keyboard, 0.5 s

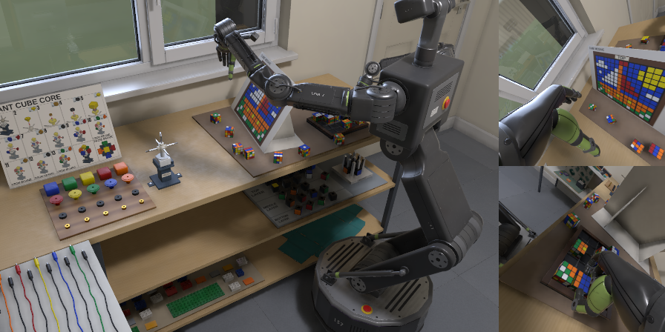R 507 1044 1887, 8 100 0, -84 7 -53, 18, tips 17 24 107, 17 69 107, 7 45 63, -10 42 56, -22 41 51. L -50 747 1685, 0 100 1, -1 1 -100, 96, tips 15 12 123, 21 -106 124, 4 -106 125, -13 -107 122, -28 -104 102. Base. Camera 1086, 2 58 82, 100 -3 0

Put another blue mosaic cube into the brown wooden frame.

R> z2 thumb -1 -12 4 index -1 11 4
